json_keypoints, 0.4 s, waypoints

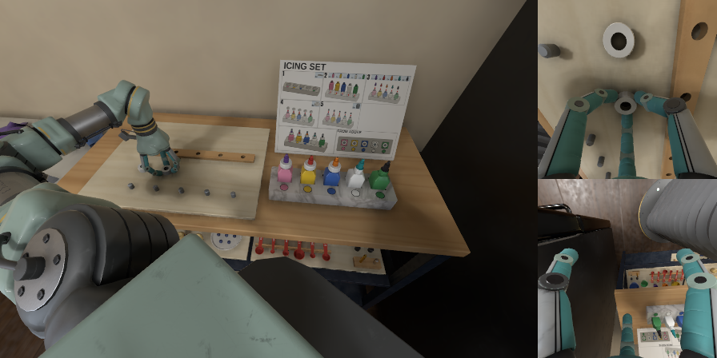R 335 -253 1122, 0 0 -100, 0 100 0, 142, tips 0 -82 147, 71 41 147, -71 41 147. L 241 633 888, 0 0 -100, 52 85 0, 30, tips 0 20 148, 21 -12 147, -21 -13 147. Base. Head 41 49. Camera 82 53 1402, 50 43 -75, 65 -76 0
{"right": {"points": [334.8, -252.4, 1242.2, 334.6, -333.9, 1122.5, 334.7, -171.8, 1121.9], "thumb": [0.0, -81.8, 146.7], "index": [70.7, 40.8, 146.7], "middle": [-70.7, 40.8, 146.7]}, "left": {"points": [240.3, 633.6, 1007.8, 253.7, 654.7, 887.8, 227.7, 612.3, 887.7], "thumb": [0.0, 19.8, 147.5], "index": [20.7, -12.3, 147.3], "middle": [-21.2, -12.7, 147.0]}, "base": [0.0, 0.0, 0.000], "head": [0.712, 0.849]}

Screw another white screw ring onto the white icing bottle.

{"right": {"points": [334.8, -252.3, 1242.2, 334.6, -333.8, 1122.5, 334.6, -171.7, 1121.9]}, "left": {"points": [270.7, 588.0, 1059.8, 277.0, 603.2, 939.8, 263.7, 573.8, 939.7], "thumb": [0.0, 7.7, 141.1], "index": [5.2, -3.0, 138.9], "middle": [-6.0, -3.3, 139.6]}, "base": [-0.1, -0.1, 0.000], "head": [0.710, 0.849]}
